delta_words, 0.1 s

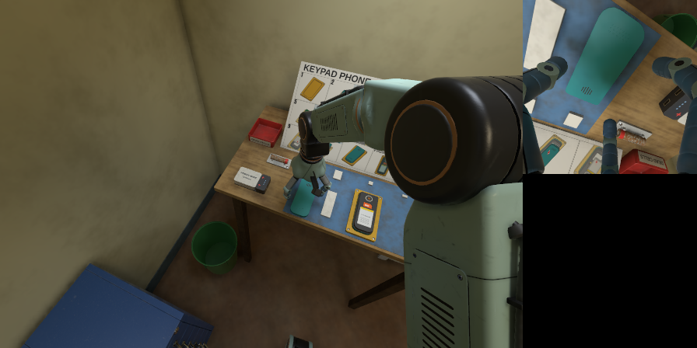R 127 630 401, 0 100 1, -92 0 40, 96, tips 0 -56 147, 48 28 146, -48 28 146. Base. Camera 693, 0 82 58, 100 0 0

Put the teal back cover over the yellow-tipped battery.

R right 1 down 26 near 1 close 1t500501499i500500500m500500500
